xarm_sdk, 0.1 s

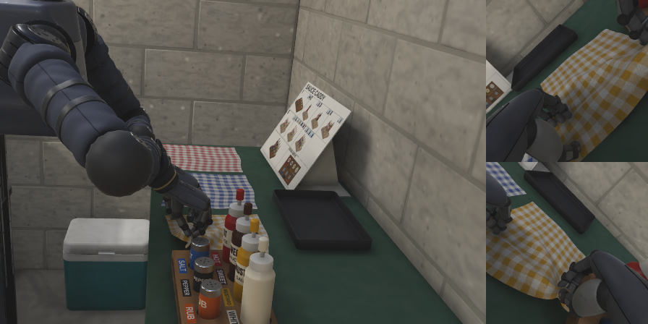R 373 -156 59, 4 1 -100, 98 20 4, 0, tips 16 44 122, 23 56 125, 6 56 124, -10 43 56, -22 42 51. L 366 22 16, 6 -1 -100, -100 6 -6, 38, tips 15 -22 124, 21 -74 126, 4 -75 125, -13 -75 121, -28 -76 109. Base. Camera 300 -1231 605, 15 93 -33, 99 -13 9
right.set_servo_cartesian([373.2, -155.9, 58.5, 177.7, 0.0, 101.4])
right.set_gripper_position(0)
right.move_thumb(15.9, 44.1, 121.8)
right.move_index(23.2, 56.2, 124.6)
right.move_middle(6.1, 55.6, 123.6)
right.move_ring(-10.0, 43.4, 55.6)
right.move_little(-22.0, 41.9, 50.7)
left.set_servo_cartesian([366.0, 21.9, 15.6, -176.7, -0.3, -93.7])
left.set_gripper_position(333)
left.move_thumb(14.6, -21.8, 123.7)
left.move_index(20.8, -74.2, 125.6)
left.move_middle(4.2, -74.6, 125.2)
left.move_ring(-12.7, -74.5, 121.4)
left.move_little(-28.0, -76.4, 109.1)
base.move(0.0, 0.0, 0.0)

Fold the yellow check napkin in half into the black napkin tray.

right.set_servo_cartesian([373.3, -155.6, 58.4, 177.7, 0.0, 101.4])
right.move_thumb(16.9, 56.1, 116.7)
right.move_index(21.7, 49.0, 121.9)
right.move_middle(5.7, 49.8, 120.7)
right.move_ring(-10.4, 43.0, 55.6)
right.move_little(-21.6, 41.9, 50.7)
left.set_servo_cartesian([365.9, 23.2, 10.4, -176.3, -0.1, -93.7])
left.set_gripper_position(386)
left.move_thumb(15.7, -16.1, 124.7)
left.move_index(20.7, -73.9, 125.8)
left.move_middle(4.2, -74.3, 125.3)
left.move_ring(-12.7, -75.3, 121.4)
left.move_little(-27.9, -76.7, 109.1)
base.move(-0.1, 0.0, 0.0)
